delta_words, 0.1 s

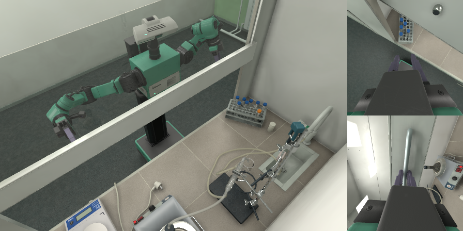R -388 631 417, 63 -8 -77, 5 100 -7, 11. L 218 714 956, 31 93 -19, -29 -9 -95, 32. Camera 1892, -4 76 65, 100 5 0

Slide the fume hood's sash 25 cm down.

R down 16 away 1 tipaway 1 ccw 1 tipleft 1 close 11 L left 1 tipaway 0
